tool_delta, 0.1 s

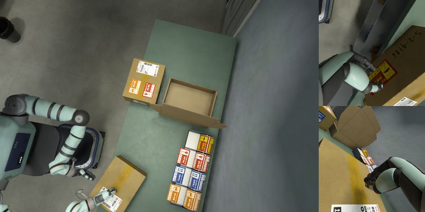R -252 1104 -231, 42 89 15, 82 -45 37, 0, tips 11 36 103, 18 41 105, 3 41 105. L -396 1179 -185, 86 5 -50, 5 -100 -3, 30, tips 12 -18 104, 17 -60 105, 4 -61 105. Base. Camera 1270, -1 98 20, 100 1 0

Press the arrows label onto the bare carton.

R511515491502495499500t501500500i499498499m501498499 L556537500507507500501t500500500i500500500 B500500500
